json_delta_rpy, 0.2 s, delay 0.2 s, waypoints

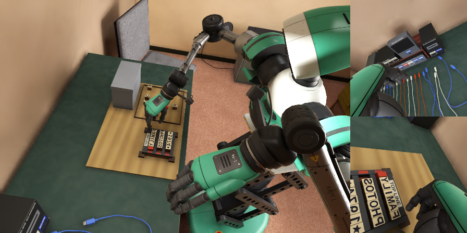R 438 -181 75, -1 -1 -100, 90 43 -1, 21, tips 15 21 124, 15 73 125, 6 43 74, -9 40 66, -21 39 58. L 437 300 451, 0 0 -100, -100 0 0, 96, tips 15 12 123, 21 -106 124, 4 -106 125, -13 -107 122, -28 -104 102. Base. Camera 583 499 902, -21 -64 -74, -98 18 12

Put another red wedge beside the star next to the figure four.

{"right": {"position": {"x": -26.3, "y": -93.5, "z": -20.6}, "rotation": {"roll": 0.2, "pitch": 0.0, "yaw": 37.1}, "thumb": {"thumb_x": 0.0, "thumb_y": 0.1, "thumb_z": 0.0}, "index": {"index_x": -0.1, "index_y": -0.3, "index_z": 0.0}, "middle": {"middle_x": -0.1, "middle_y": 0.2, "middle_z": 0.2}, "ring": {"ring_x": 0.0, "ring_y": 0.0, "ring_z": 0.4}, "little": {"little_x": 0.0, "little_y": 0.2, "little_z": 1.2}}, "left": {"position": {"x": 1.5, "y": 1.7, "z": -1.9}}, "base": {"forward": 0.8, "left": 0.4, "turn_left": 0.0}}
